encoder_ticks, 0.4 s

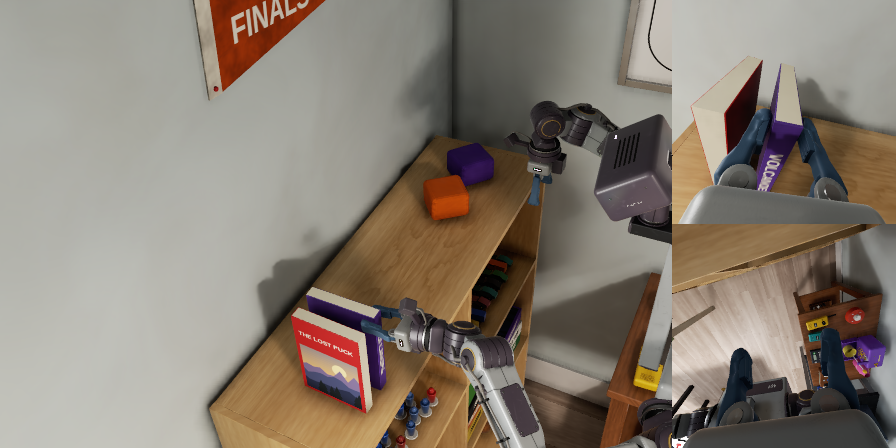R joints 157 7 4 53 -31 -106 31, 417 -230 198, 0 0 -100, 0 -100 0, 72. L joints 120 53 94 95 50 31 -62, 566 269 196, 99 0 -13, 0 -100 0, 25. Torso joints 683. Base. Camera 70 1048 1189, 45 -63 -63, -85 -51 -10
3830,2133,2090,2651,1692,841,2398,72,3415,2656,3117,3130,2615,2406,1347,25,683,0,0,2048

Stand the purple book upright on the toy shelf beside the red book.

3830,2133,2090,2653,1691,841,2398,72,3418,2660,3117,3139,2630,2402,1358,0,683,0,0,2048
